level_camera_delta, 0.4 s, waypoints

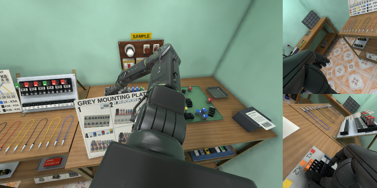R -194 549 524, -5 100 -8, -99 -6 -9, 13, tips 11 21 104, 13 56 106, 6 37 53, -9 36 47, -18 35 43. L -505 246 -214, 0 100 0, 97 0 -26, 81, tips 13 10 103, 18 -89 104, 3 -90 105, -11 -90 102, -24 -88 86. Base. Head -75 43. Camera 1407, 0 68 73, 100 0 0

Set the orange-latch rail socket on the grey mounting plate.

R500513500500500500487t504531487i505469485m500500501r500500500l500500500 L500500500500500500500 B500500500
